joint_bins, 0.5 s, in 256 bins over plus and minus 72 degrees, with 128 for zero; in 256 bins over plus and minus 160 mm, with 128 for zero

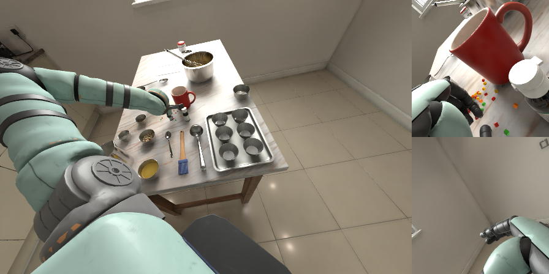R joints 143 57 -84 119 -146 80 -27, 495 54 1256, 50 83 -25, 84 -53 -8, 81, tips 13 -10 103, 18 89 104, 3 90 105. L joints 42 112 -61 123 63 -68 131, 411 523 819, 2 3 -100, -57 -82 -4, 5, tips 14 -26 91, 15 -52 92, 5 -36 63. Torso joints 166. Head 38 43. Camera 174 53 1271, 40 45 -80, 60 -79 -14

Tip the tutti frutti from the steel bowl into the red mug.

128 128 128 128 128 128 128 255 128 128 128 128 128 128 128 128 128 131 129 131 126 138 128 120 49 128 129 128 128 126 129 128 128 128 128 128 128
